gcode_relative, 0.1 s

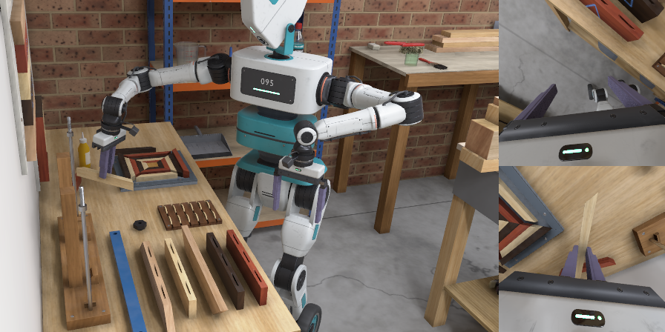R 462 -451 100, 2 -18 -98, 100 10 0, 19. L 400 250 138, 0 0 -100, 0 -100 0, 128. Base. Camera 1782 768 957, -81 -41 -42, -47 88 6

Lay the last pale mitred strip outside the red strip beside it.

T1 G91 G1 X-21.0 Y-4.7 Z0.1 A0.0 B0.1 C-8.3 S0.0
